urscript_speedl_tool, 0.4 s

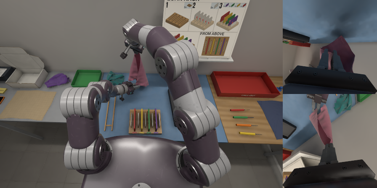R -27 473 598, 4 86 52, -90 -20 39, 1. L -31 779 575, 68 48 56, -63 -1 77, 15. Base. Head 5 57. Camera 1676, 0 84 54, 100 0 0

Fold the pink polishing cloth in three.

speedl(in_tool([0.000, 0.000, 0.000, 0.00, 0.00, 0.00]), a=5) # right
rq_move(255) # right
speedl(in_tool([0.001, 0.000, 0.001, -0.01, -0.01, 0.01]), a=5) # left
rq_move(250) # left
set_base([0.000, 0.000, 0.000])
set_head([0.00, 0.00])
